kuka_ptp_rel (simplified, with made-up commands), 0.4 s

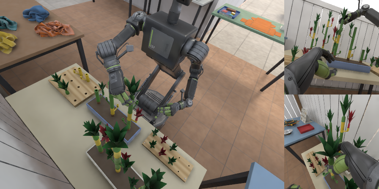R joints 72 -1 -40 76 65 -79 38, 514 150 379, -33 52 -79, 84 54 1, 38, tips 15 20 125, 24 73 126, 7 73 125, -10 41 65, -22 40 57. L joints -43 0 22 110 129 -50 -71, 269 214 74, 57 -74 -35, -76 -32 -56, 28, tips 14 -25 125, 24 -68 125, 6 -69 125, -10 -41 66, -21 -40 59. Torso joints 359. Base. Camera 801 367 872, -53 -31 -79, -64 76 13

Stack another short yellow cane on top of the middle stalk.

R: PTP_REL {A1 2.44, A2 2.00, A3 2.48, A4 -2.97, A5 2.89, A6 -2.06, A7 -3.46}
R: GRIP(37.0)
R: SET_thumb({thumb_x -0.1, thumb_y 1.0, thumb_z 0.0})
R: SET_ring({ring_x 0.0, ring_y 0.2, ring_z 1.1})
R: SET_little({little_x 0.8, little_y 0.0, little_z 1.6})
L: GRIP(28.4)
